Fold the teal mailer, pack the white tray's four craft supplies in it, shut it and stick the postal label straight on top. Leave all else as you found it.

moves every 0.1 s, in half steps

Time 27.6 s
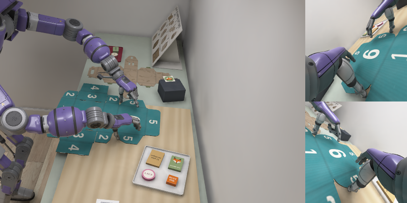C536 R499748533529594518578466552080t513499624i521594625m504594625r488595622e396712493 L500749588524596484424529558070t513516621i515406625m506457574r490460566e418690658

R494496498 L509450486e497488518
R489488501 L501426503t516462500
R485482502t502500500 L484438543t497501500
R483480507t502498500 L481476547t489518502
R485482508t501497500 L491528529t489520501
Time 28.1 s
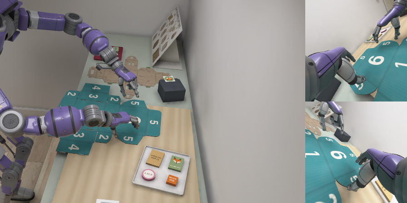C536 R497746533529594519578466552078t514502624i521594625m504594625r488595622e394712490 L499737591528594480425534556038t524484624i515406625m506457574r490460566e416685667

R491490503 L499552504t493512500
R496494499
hold
L499500502
hold
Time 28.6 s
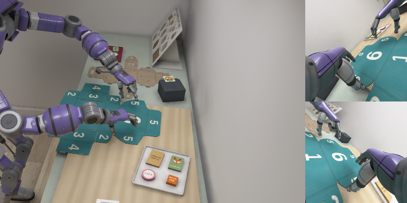C536 R495744534529594519578466552080t515499624i521594625m504594625r488595622e393712489 L498743593528594480424534556054t515500625i515406625m506457574r490460566e415689667

R502512501 L504512499
R502526501 L509524499
R502532501 L509530499
R502524501 L504524499
R499514510 L498514493
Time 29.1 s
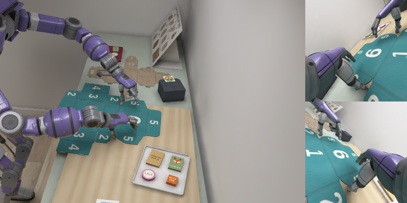C536 R495748534529594519578466552080t515499624i521594625m504594625r488595622e393713490 L500748593527594480424534556054t515500625i515406625m506457574r490460566e415691664

R493508523 L492506479
R487508515t502501500 L483502466
R480508490 L477502459
R473506479t506501501 L470500463t508499500
R470506489t506497500 L463500476t515499501
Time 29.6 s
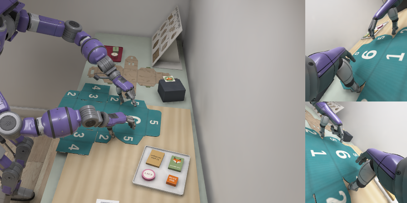C536 R492749534529594518578466552075t514505625i521594625m504594625r488595622e390714488 L496749587528594481425534557055t498501622i515406625m506457574r490460566e415695663

R502504494t504494500 L491498482
R552506489t504492499 L541500477t522498503e526480456
R567506487t502492499 L559500472t525497503
R543508490 L543500478t528489503
Rt496501500 L519500479t524479504
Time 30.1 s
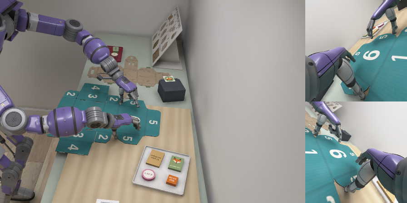C536 R499748533528594519579466552085t522494624i521594625m504594625r488595622e396712493 L501749587526595483424531557072t509518620i515406625m506457574r490460566e418691658

Rt494503501 Lt523473504
Rt492504501 Lt522469503
R504508495t492505501 Lt522466502
Rt491506500 Lt521465501
Rt492506500 Lt521466501
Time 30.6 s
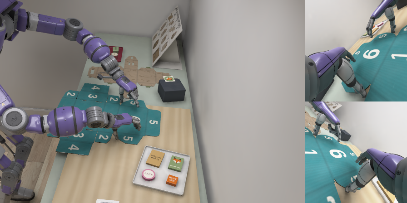C536 R499748533528594518579466552083t517497624i521594625m504594625r488595622e396712493 L500749588525595484424530558068t513514622i515406625m506457574r490460566e418690658

Rt493505500 Lt521466500
Rt495504500 Lt520466500
Lt520466500
Lt520465500
R501506496 L510498474
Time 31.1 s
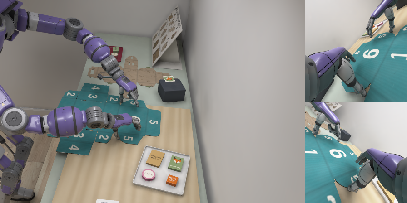C536 R499748533528594518579466552079t513500624i521594625m504594625r488595622e396712493 L500749588525596484424529558068t513514622i515406625m506457574r490460566e418689658

R492504506t498502500 L496494501t521463500
R483500516t499502501 L485490521t521463500
R480500523t501501501 L489490507t519466499
R485500522t503500501 L502490480t515473498
R501500511t504499500 L511490470t513476498
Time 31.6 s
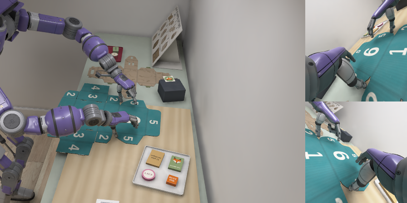C536 R495748537529594518578466552077t511502625i521594625m504594625r488595622e394714491 L498749592527595482425532558054t520500624i515406625m506457574r490460566e415691664

R515502500t504498500 L518490470t512476498
R520504496t504498500 L519492472t512475499
R518504495 L520492475t511474499
R513504493t501500500 Lt511472500
Lt510471500
